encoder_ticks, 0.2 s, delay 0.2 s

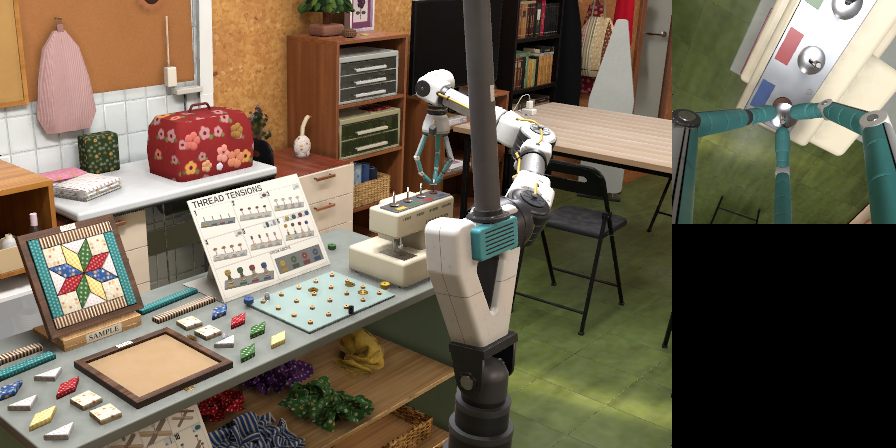R joints 125 63 -97 75 97 -109 11, 597 -567 1033, 0 0 -100, 100 0 0, 17, tips 0 -15 198, 13 6 198, -14 6 198. Torso joints 237. Base. Camera -893 1388 1717, 66 -68 -32, -71 -70 1
3466,2770,945,2898,3148,809,2177,17,0,-15,198,13,6,198,-14,6,198,237,0,0,2048

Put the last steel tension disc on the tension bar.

3453,2778,944,2910,3146,824,2181,2,0,-10,196,4,2,194,-4,2,195,237,0,0,2048
